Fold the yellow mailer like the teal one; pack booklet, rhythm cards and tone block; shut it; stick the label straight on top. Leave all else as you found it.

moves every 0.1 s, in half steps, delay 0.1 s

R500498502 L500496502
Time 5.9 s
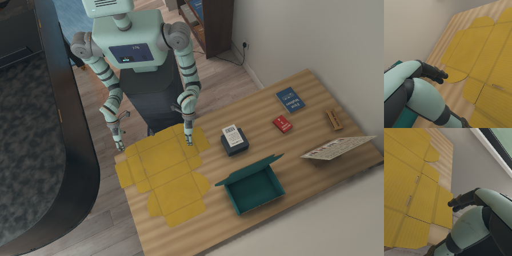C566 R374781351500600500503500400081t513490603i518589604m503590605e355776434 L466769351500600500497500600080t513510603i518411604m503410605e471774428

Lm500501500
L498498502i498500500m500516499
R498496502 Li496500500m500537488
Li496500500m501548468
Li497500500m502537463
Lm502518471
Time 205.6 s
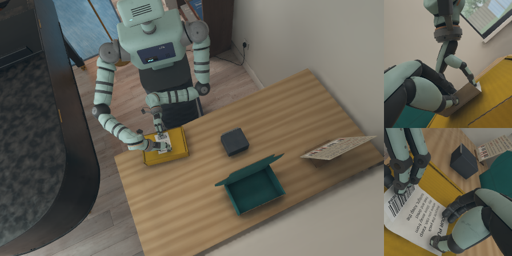C566 R429791340500600500600500504033t512516605i518562605m503562605e351754384 L424787361514571431475570567000t513464604i518454605m504453604e483780428

Lt500502500i500498500m500497500
Rt501499500m500502501 Lt500503500i500497500m500497500
Ri500501500 Lt500512500i500491500m500491501
Lt500515500
Lt500516499m500495500
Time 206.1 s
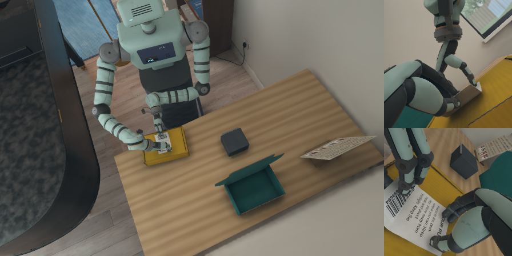C566 R429791340501600500600499504033t513516605i518562606m503562605e351754384 L424787361514571431475570567010t513471604i518448605m504447605e483780428

Lt500512499m500499500
Rm500503501
R498508502i500501499
L498496506t500500501
L500498508t500495501i500499500
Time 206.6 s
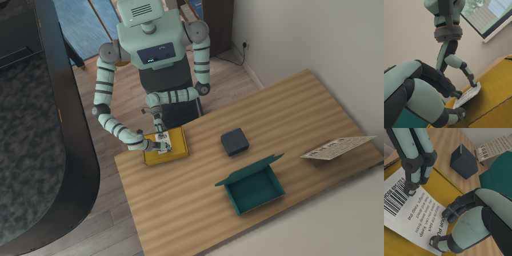C566 R429791340501600500600499504034t513516605i518562605m504562605e351754384 L424787361514571431475570567028t513484603i518444605m504444605e484780428

Rm500503501 L499498512t500494501m500499500
Ri500500501 L497498516
L497498520t500497500
L499498524
Rm500504502 L503498526
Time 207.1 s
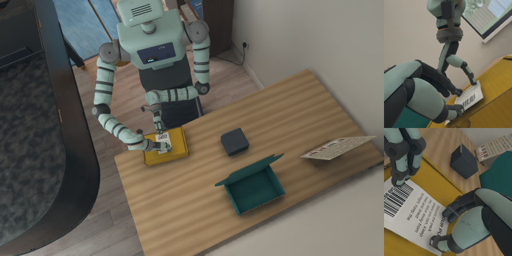C566 R429791340500600500600500504034t513516604i518563605m504562605e351754384 L423787365514571431475570567023t513479604i518443605m504443605e483782430

Rt500499500 L507498530
L507498526
Ri500499500
hold
hold
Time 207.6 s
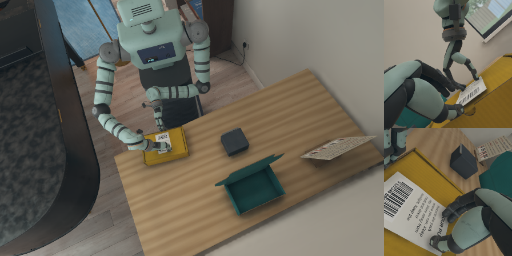C566 R429791340501600500600499504034t513516604i518563606m504562605e351754384 L424787371514571431475570567022t513478604i518443605m504443605e484785434

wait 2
L500498500
hold
Rm499505501
Ri500499499
hold
R500506502m500505502 L508496502t500504500i500496500m500496500
R500494504 L543482514t500509500i500491500m500491500e540500502
R498484508i500501500 L581466524t500515500i500486500m500486500e576500510
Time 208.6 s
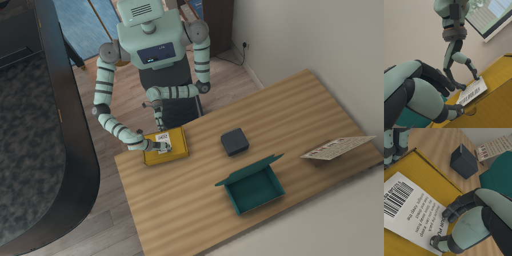C566 R428791340500600500600500504034t513516604i518562605m503563605e351754384 L425786371514571431475570567026t513480604i518441605m504441605e484785434

R497484528i500501501 L595452521t500516500i500485500m500485500e584496512
R492492546m500498499 L589444514e574488510
R492508536t500501500m500496499 L570444507i500494500e556484503
R495518516m500496499 L548452500e536486498
R500514504 L526472497e516492497
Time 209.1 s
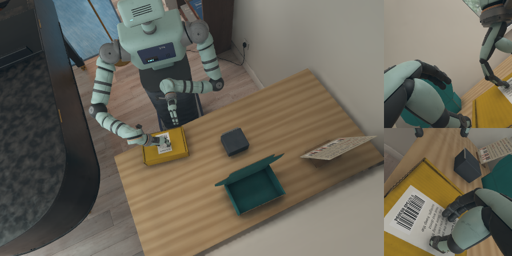C566 R427791347500600500600500504035t513516604i518563606m503564606e345754386 L447773375513571431475570567059t513496604i518425605m504425605e503783437

R500504502 Le504496496
R498492502
R498482508
R495482528 L500496502
R490494544
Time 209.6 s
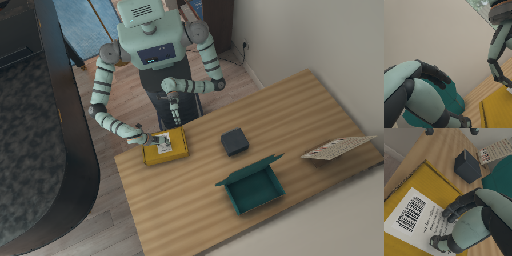C566 R427789348500600500600500504034t513516604i518563606m503563606e345754386 L449771374514571431475570567060t513497604i518425605m504425605e506782436

R492510534
R497518514
R500514504
R500504502
R500492502
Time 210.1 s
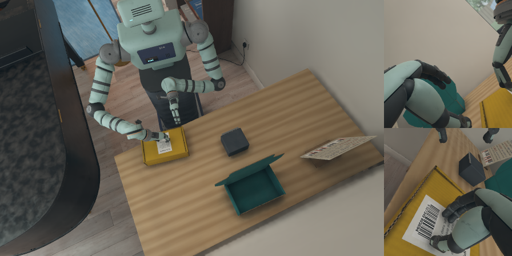C566 R426791354501600500600499504034t513516604i518563606m503562605e341756388 L449771374514571431475570567060t513497604i518425605m504425605e506782436

R500480506
R495482526
R490494546
R492508536
R499520514500500500500
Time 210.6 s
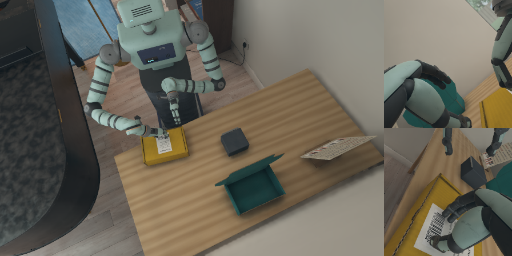C566 R424789360500600500600500504034t513516604i518563606m503563606e337755389 L449771374514571431475570567060t513497604i518425605m504425605e506782436

R502516502
R500502502
R500488502m500501500
R498470500t500497500i500503500m500503500
R488440497t500491500i500508500m500509500
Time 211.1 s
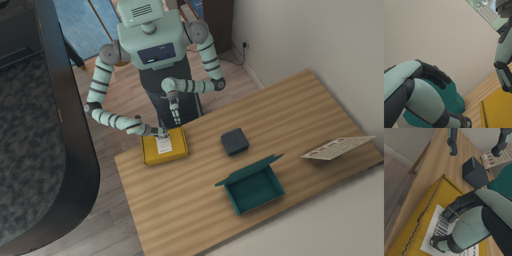C566 R424790360500600500600500504034t513516604i518563606m503563605e337756390 L449771374514571431475570567060t513497604i518425605m504425605e506782436

R476420493t500487500i500513500m500513500
R463424486
R449434484m500506500
R438442501
R439450523
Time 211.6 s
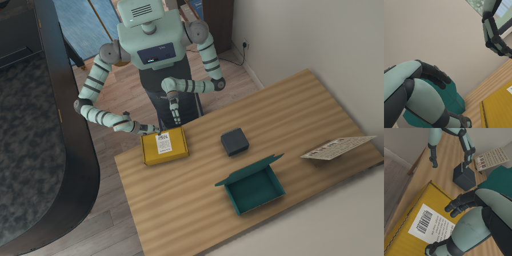C566 R414772357500600500600500504059t513504605i518576606m503576605e330744388 L449771374514571431475570567060t513497604i518425605m504425605e506782436

R463470522
hold
R502498502
hold
hold
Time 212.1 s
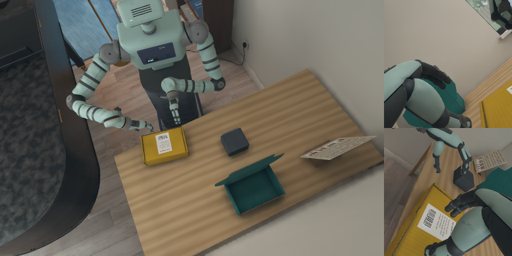C566 R407767360500600500600500504060t513503604i518576606m503576605e323739392 L449771374514571431475570567060t513497604i518425605m504425605e506782436

R500496504
L500496504
L500496504
R502498502
hold
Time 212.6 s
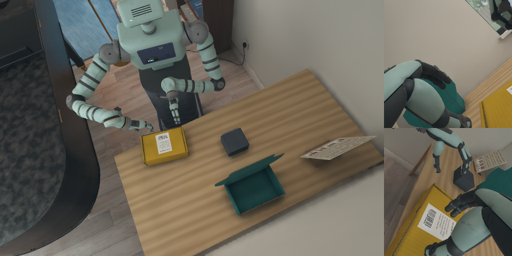C566 R407767360500600500600500504060t513503604i518576606m503576605e323739392 L449771374514571431475570567060t513497604i518425605m504425605e505782436

hold
hold
hold
hold
hold
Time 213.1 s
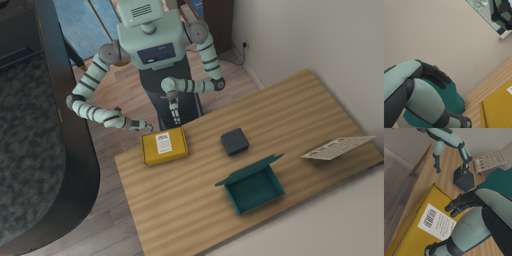C566 R407767360500600500600500504060t513503604i518576606m503576605e323739392 L449771374514571431475570567060t513497604i518425605m504425605e505782436

hold
hold
hold
hold
hold
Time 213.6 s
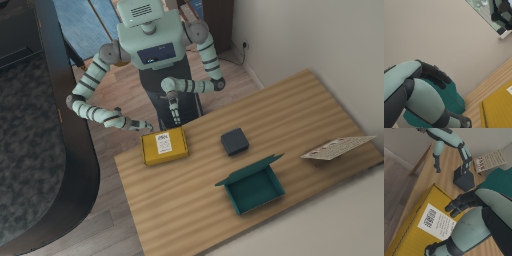C566 R407767360500600500600500504060t513503604i518576606m503576605e323739392 L449771374514571431475570567060t513497604i518425605m504425605e505782436

done
